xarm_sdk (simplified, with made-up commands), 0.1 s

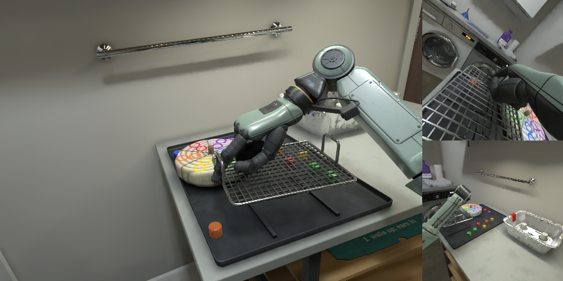R 358 370 83, -5 26 -96, -19 94 27, 0, tips 41 93 113, 37 132 145, 7 48 77, -14 45 71. Camera -122 405 386, 91 7 -41, 3 -99 -10
arm.set_servo_cartesian([358.2, 370.2, 83.5, 164.5, -0.1, -168.6])
arm.set_gripper_position(0)
arm.move_thumb(41.4, 93.0, 113.1)
arm.move_index(37.0, 131.7, 145.3)
arm.move_middle(6.6, 48.3, 77.5)
arm.move_ring(-13.6, 45.4, 70.9)

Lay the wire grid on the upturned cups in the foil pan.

arm.set_servo_cartesian([376.4, 354.6, 104.3, 165.0, -0.2, -177.7])
arm.move_thumb(41.3, 92.9, 113.5)
arm.move_index(36.6, 129.3, 146.1)
arm.move_middle(6.6, 48.1, 77.6)
arm.move_ring(-13.5, 45.3, 71.7)
